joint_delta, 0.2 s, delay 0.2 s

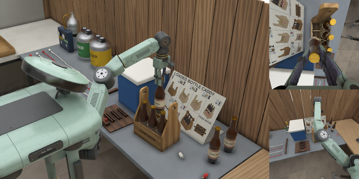R joints -46 119 82 56 69 111 69, 797 134 353, 1 0 -100, -100 -8 -1, 28. Torso joints 619. Base. Camera -289 -997 1261, 53 66 -53, 78 -62 0

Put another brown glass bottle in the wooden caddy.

R429486497575487472499473 T501 B500500500
